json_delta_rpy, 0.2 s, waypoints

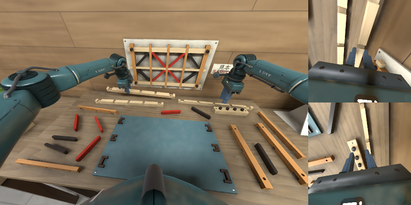R 572 -394 82, -1 0 -100, 99 -15 -1, 32. L 673 163 81, 31 -3 -95, 94 -10 31, 21. Base. Head 0 40. Camera 114 0 442, 77 0 -64, 0 -100 0

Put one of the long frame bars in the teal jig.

{"right": {"position": {"x": -0.1, "y": 0.1, "z": -0.2}}, "left": {"position": {"x": -45.7, "y": -26.9, "z": 2.1}, "rotation": {"roll": 0.0, "pitch": 1.5, "yaw": 0.0}, "grip": 0.00}, "head": {"pan": -0.1, "tilt": -0.1}}
